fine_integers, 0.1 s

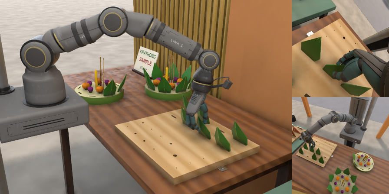R 481 -313 50, 41 0 -91, -91 0 -41, 21, tips 13 23 104, 18 56 106, 3 56 105. Base. Camera -148 -1013 507, 48 80 -36, 86 -51 0
48080,-31343,5007,-19905,19957,-4266,2059,1276,2285,10408,1794,5602,10551,339,5605,10532,0,0,0

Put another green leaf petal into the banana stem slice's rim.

48090,-31283,5010,-19904,19943,-4273,1918,1275,2473,10459,1792,5305,10550,341,5358,10531,-11,7,1
